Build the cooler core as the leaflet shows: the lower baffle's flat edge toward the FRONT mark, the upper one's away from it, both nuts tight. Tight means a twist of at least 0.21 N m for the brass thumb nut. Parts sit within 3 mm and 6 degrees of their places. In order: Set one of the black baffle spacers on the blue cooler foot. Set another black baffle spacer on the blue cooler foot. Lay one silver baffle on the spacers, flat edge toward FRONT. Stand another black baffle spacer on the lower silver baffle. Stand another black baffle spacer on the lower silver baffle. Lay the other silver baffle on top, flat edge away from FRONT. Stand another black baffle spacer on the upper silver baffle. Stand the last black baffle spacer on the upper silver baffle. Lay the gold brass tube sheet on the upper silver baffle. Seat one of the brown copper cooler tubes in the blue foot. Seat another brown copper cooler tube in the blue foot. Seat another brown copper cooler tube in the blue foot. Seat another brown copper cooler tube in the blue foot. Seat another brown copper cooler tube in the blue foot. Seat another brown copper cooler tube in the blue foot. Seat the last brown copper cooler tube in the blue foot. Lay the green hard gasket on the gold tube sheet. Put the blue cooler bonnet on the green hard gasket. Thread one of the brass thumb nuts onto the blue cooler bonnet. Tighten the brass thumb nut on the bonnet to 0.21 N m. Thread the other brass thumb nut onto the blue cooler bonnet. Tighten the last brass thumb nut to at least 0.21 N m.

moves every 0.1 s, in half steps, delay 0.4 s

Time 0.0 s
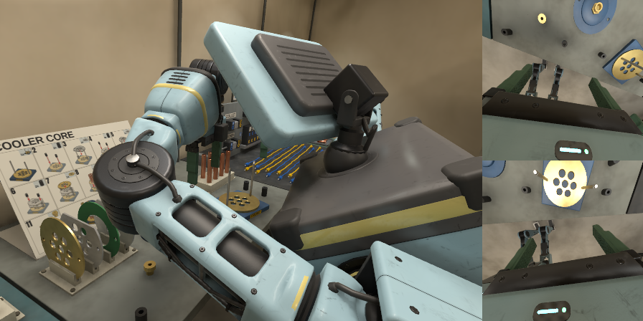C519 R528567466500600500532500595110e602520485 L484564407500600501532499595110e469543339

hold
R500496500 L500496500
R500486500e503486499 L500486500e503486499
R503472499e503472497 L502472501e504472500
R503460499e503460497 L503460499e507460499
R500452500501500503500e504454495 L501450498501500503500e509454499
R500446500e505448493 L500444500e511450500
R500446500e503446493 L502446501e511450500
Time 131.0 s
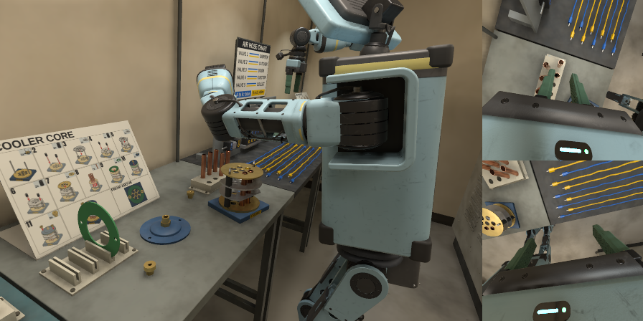C519 R558527561500600500546500589110e635470561 L491562534519587545592499461030e492536436

L498548499
L498522499
L500508500
hold
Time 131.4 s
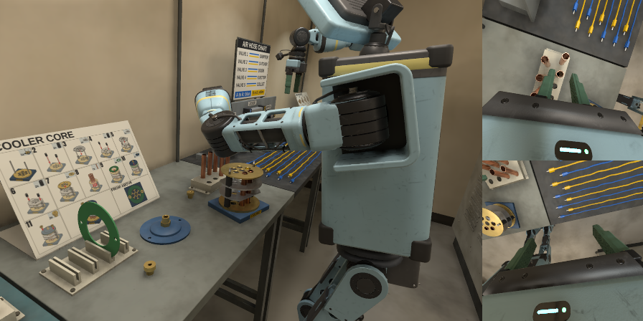C519 R558527561500600500546500589110e635470561 L490581533519587546593499462030e493547433

hold
L502510505
L504520512501500498500
L505524515
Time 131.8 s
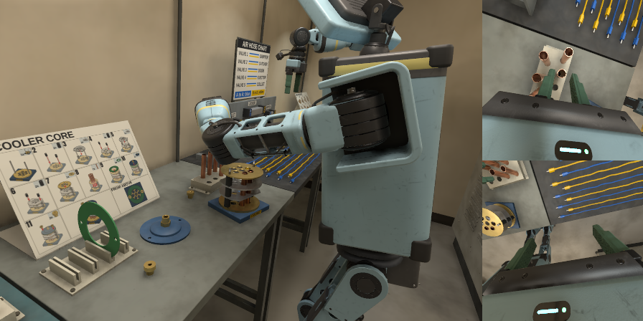C519 R558527561500600500546500589110e635470561 L489587533519587546593500462030e494550433

L504518512
L502510505
L502504501
hold
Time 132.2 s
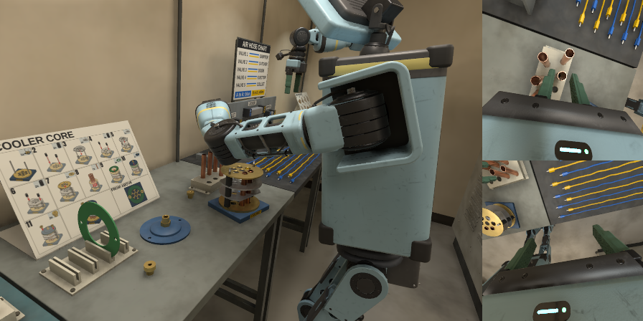C519 R558527561500600500546500589110e635470561 L490590534520587546593499462030e495551434

hold
L500500500500500500479
hold
hold
hold
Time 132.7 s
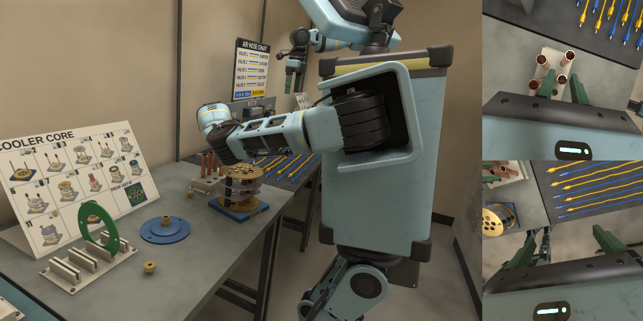C519 R558527561500600500546500589110e635470561 L490592535520586546593499462030e497552435

L500498500
L500486500
L499468502
L497440501
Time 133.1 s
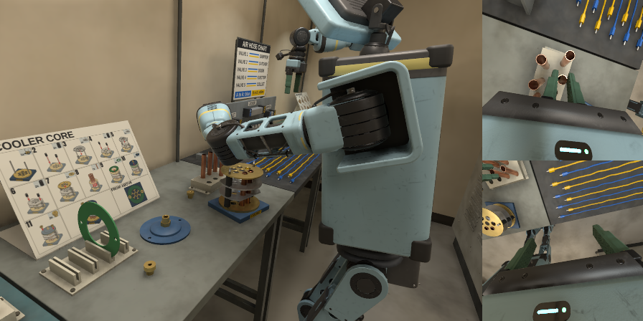C519 R558527561500600500546500589110e635470561 L490592536520586546593499462018e497552435

L500416500e485454505
L500406500e485446505
L501402498
L503400493
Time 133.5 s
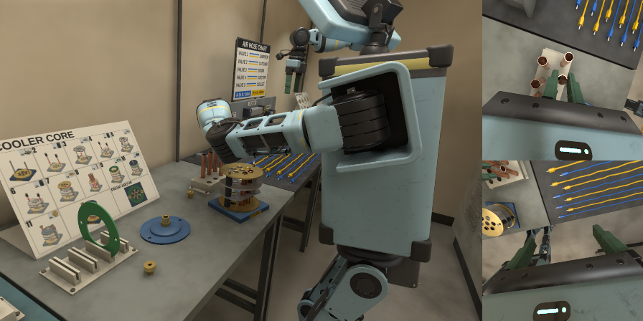C519 R558527561500600500546500589110e635470561 L490588536520587546593499462017e496551435

L508400486
L513404475
L519408465
L524420452
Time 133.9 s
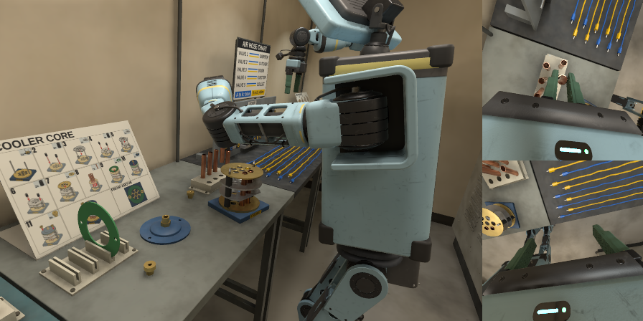C519 R558527561500600500546500589110e635470561 L490567535520586546593499462017e493540436

L531434439
L538454425e469498450
L543474416
L546492411
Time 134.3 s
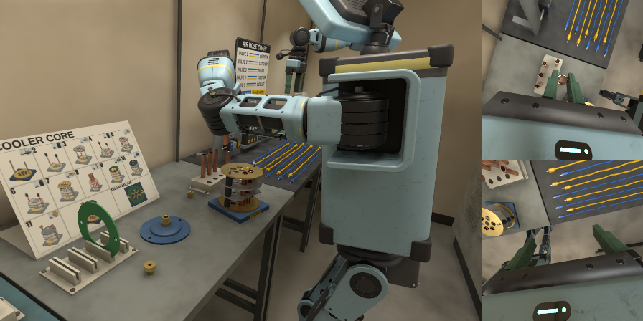C519 R558527561500600500546500589110e635470561 L494546529519586546593500462017e490532434

L547504411
L545522412
L542538420499502497500
L537556431
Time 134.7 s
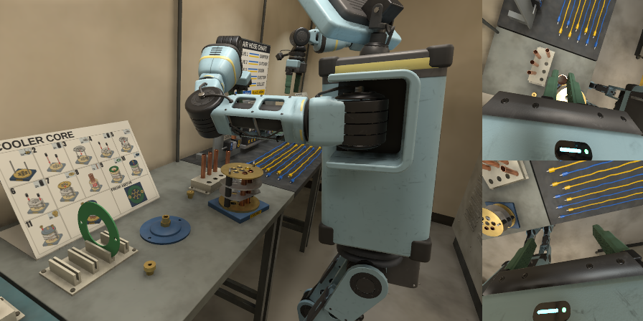C519 R558527561500600500546500589110e635470561 L502537512519586547593500463017e484531424

L529564445
L518556466
L508538486
L504522495
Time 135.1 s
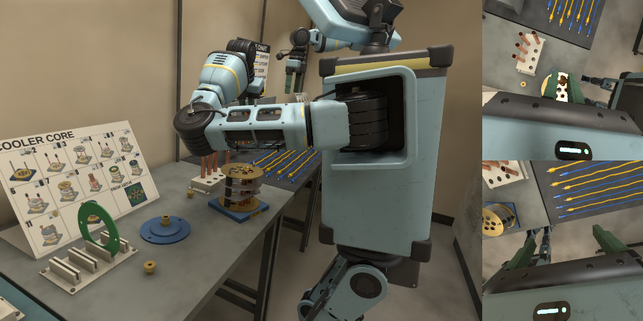C519 R558527561500600500546500589110e635470561 L511543494519586547593500462017e480539411

hold
hold
hold
L499506502
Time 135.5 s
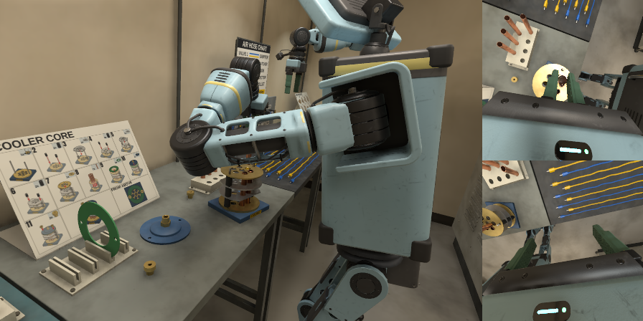C519 R558527561500600500546500589110e635470561 L515553488520586546592499462017e480548403

L500512504
L501514503502500501500
L500512500
L498514499
L500514500
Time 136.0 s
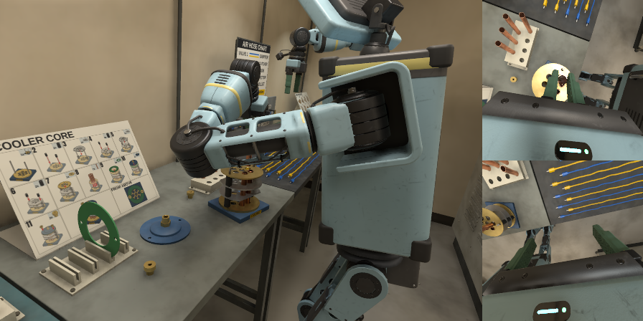C519 R558527561500600500546500589110e635470561 L515554488520586546592499462017e480548402

L500508500
hold
L500500500
hold
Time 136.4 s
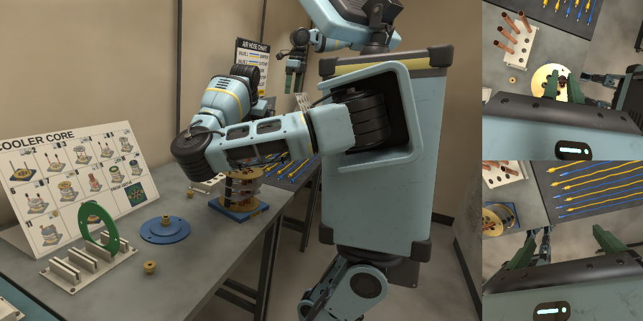C519 R558527561500600500546500589110e635470561 L515557488520586547592500462017e481550401

L500502500
L500514500
L500532500
L500550500
L500564500
L500570500
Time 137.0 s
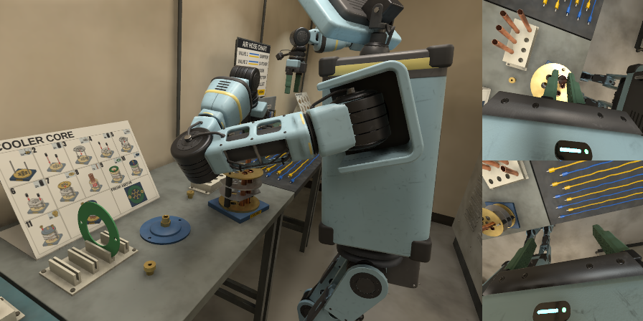C519 R558527561500600500546500589110e635470561 L515559488520586547592500462017e481551401

L500570500
L500568500
L500562500
L501544498
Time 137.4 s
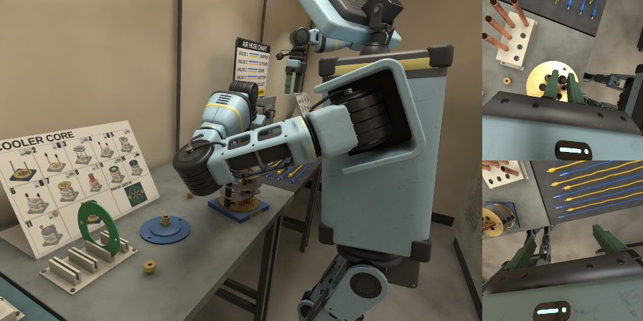C519 R558527561500600500546500589110e635470561 L515571488520586547592500462017e483557398

L498524499
L500508500
L500502500
hold
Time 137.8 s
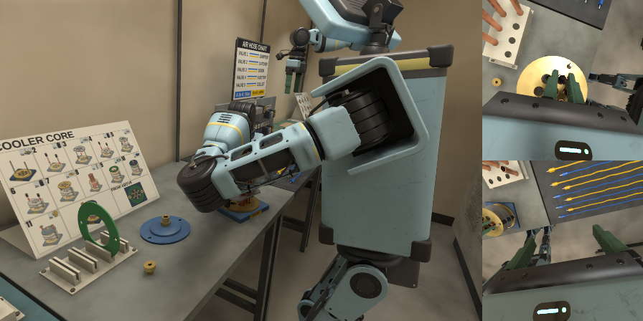C519 R558527561500600500546500589110e635470561 L515584489520586547593500462017e486564393

hold
L500502500500500500515
L500502500500500500512
hold
hold
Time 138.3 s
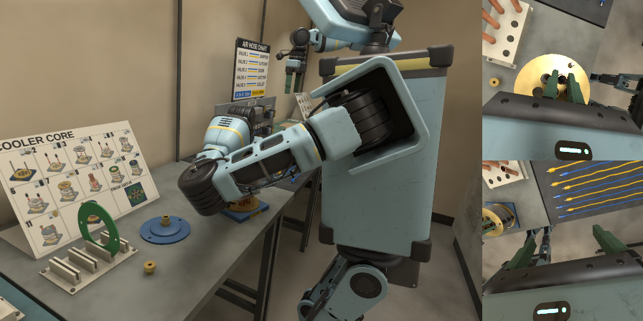C519 R558527561500600500546500589110e635470561 L515586489519586547593500462017e487566392

L500492500
L500478500
L500452500
L500428500
